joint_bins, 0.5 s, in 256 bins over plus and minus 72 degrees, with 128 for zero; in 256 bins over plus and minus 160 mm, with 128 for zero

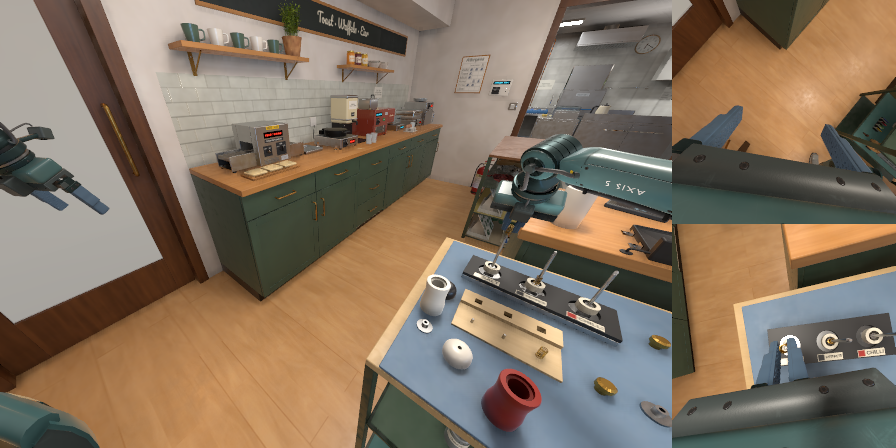R joints 106 35 -104 66 -100 75 58, 665 -298 1030, 43 -20 -88, -43 -90 0, 11. L joints 143 72 -140 45 -69 82 -30, 444 695 1084, 39 0 -92, 3 -100 1, 110. Torso joints 359. Base. Camera 117 19 1311, 84 18 -51, 21 -98 0

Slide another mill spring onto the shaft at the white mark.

127 128 128 129 127 127 129 0 128 128 128 128 128 128 128 255 128 128 128 128
